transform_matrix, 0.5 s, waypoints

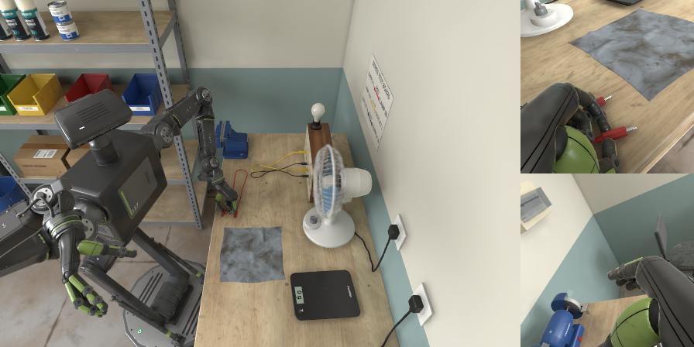R 343 -358 1375, 89 10 -45, 13 -99 5, 96, tips 15 -12 123, 21 106 124, 4 106 125, -13 107 122, -28 104 102. L 274 223 845, -1 -48 -87, -100 5 -1, 0, tips 18 -35 105, 20 -57 107, 6 -43 67, -10 -40 59, -21 -40 54. Base. Camera 720 -561 1977, -24 66 -71, 95 32 -2
right matrix: 0.444 0.135 0.886 0.343 0.103 -0.990 0.099 -0.358 0.890 0.047 -0.453 1.375; gripper: 0.096; thumb: 0.015 -0.012 0.123; index: 0.021 0.106 0.124; middle: 0.004 0.106 0.125; ring: -0.013 0.107 0.122; little: -0.028 0.104 0.102
left matrix: -0.045 -0.999 -0.015 0.274 -0.874 0.046 -0.484 0.223 0.484 -0.009 -0.875 0.845; gripper: 0.000; thumb: 0.018 -0.035 0.105; index: 0.020 -0.057 0.107; middle: 0.006 -0.043 0.067; ring: -0.010 -0.040 0.059; little: -0.021 -0.040 0.054
base: 0.000 0.000 0.000

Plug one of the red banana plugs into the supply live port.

right matrix: 0.444 0.135 0.886 0.344 0.103 -0.990 0.099 -0.358 0.890 0.047 -0.454 1.375
left matrix: -0.047 -0.999 -0.009 0.282 -0.875 0.046 -0.482 0.231 0.482 -0.015 -0.876 0.873; thumb: 0.018 -0.038 0.105; index: 0.019 -0.053 0.106; middle: 0.006 -0.044 0.063; ring: -0.011 -0.042 0.056; little: -0.021 -0.041 0.051
